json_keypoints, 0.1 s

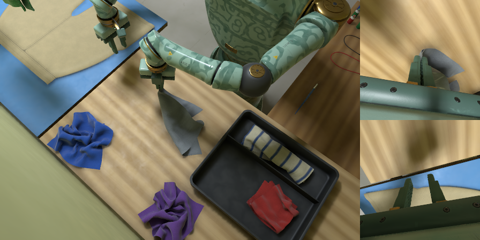R 490 -281 112, 1 10 -100, 100 -4 1, 31. L 502 -75 83, 0 1 -100, -59 80 1, 2. Base. Camera 856 304 933, -32 -26 -91, -65 76 1
{"right": {"points": [488.7, -292.8, 231.7, 464.3, -280.3, 112.1, 515.4, -282.3, 112.4]}, "left": {"points": [502.3, -76.0, 202.7, 495.3, -65.8, 82.8, 508.5, -83.6, 82.6]}, "base": [0.0, 0.0, 0.000]}

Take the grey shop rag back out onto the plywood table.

{"right": {"points": [488.7, -292.9, 231.7, 464.3, -280.4, 112.1, 515.4, -282.4, 112.4]}, "left": {"points": [502.0, -90.2, 190.1, 494.8, -81.5, 70.1, 509.9, -96.3, 70.0]}, "base": [0.1, 0.0, 0.000]}
